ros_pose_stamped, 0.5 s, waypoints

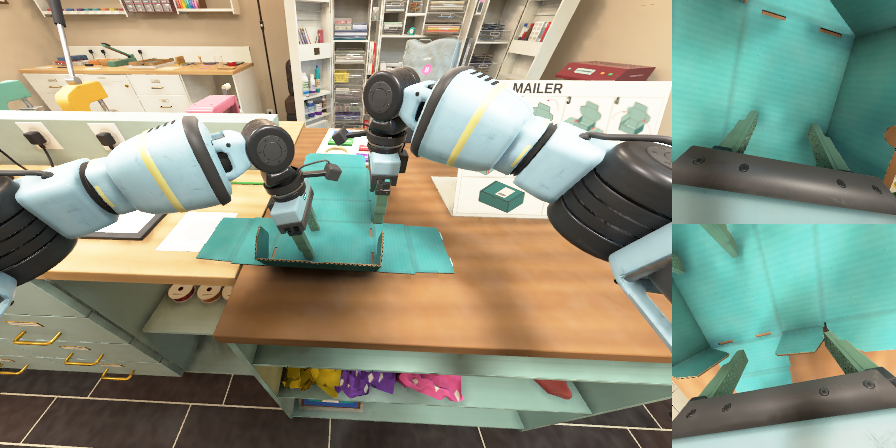R 627 -89 925, -1 0 -100, 100 -7 -1, 107. L 558 52 877, -2 -26 -97, -100 6 0, 70. Base. Head 0 42. Camera 226 0 1218, 74 0 -67, 0 -100 0
right_pose: {position: {x: 0.6273, y: -0.0886, z: 0.9248}, orientation: {x: -0.730, y: -0.683, z: 0.003, w: 0.005}}
right_gripper: {position: 0.1071}
left_pose: {position: {x: 0.5582, y: 0.0517, z: 0.8768}, orientation: {x: 0.680, y: -0.721, z: 0.090, w: 0.095}}
left_gripper: {position: 0.0702}
base: {forward: 0.0000, left: 0.0000, turn_left: 0.000}
head: {pan: 0.000, tilt: 0.734}

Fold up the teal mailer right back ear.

right_pose: {position: {x: 0.5861, y: -0.0852, z: 0.9530}, orientation: {x: -0.726, y: -0.682, z: 0.058, w: 0.062}}
right_gripper: {position: 0.1061}
left_pose: {position: {x: 0.5580, y: 0.0511, z: 0.8650}, orientation: {x: 0.680, y: -0.721, z: 0.086, w: 0.098}}
left_gripper: {position: 0.0705}
base: {forward: -0.0001, left: 0.0000, turn_left: 0.000}
head: {pan: 0.002, tilt: 0.734}
